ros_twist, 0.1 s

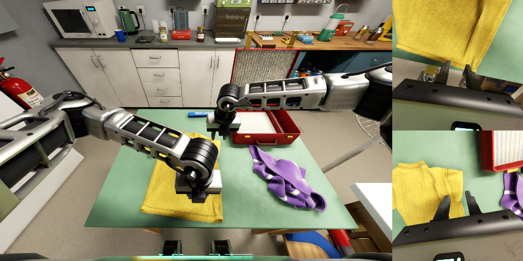R 454 -94 107, 13 -1 -99, 1 -100 1, 36. L 235 -5 96, -5 1 -100, 0 -100 -1, 34. Base. Head 0 49. Camera 118 0 527, 66 0 -75, 0 -100 0

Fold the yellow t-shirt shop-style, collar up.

right_twist: {linear: {x: -0.013, y: 0.057, z: -0.050}, angular: {x: -0.04, y: 0.12, z: 0.02}}
right_gripper: {position: 0.036}
left_twist: {linear: {x: -0.044, y: -0.074, z: -0.052}, angular: {x: 0.12, y: -0.06, z: -0.06}}
left_gripper: {position: 0.034}
cmd_vel: {linear: {x: 0.000, y: 0.000}, angular: {z: 0.00}}
head: {pan: 0.00, tilt: 0.00}
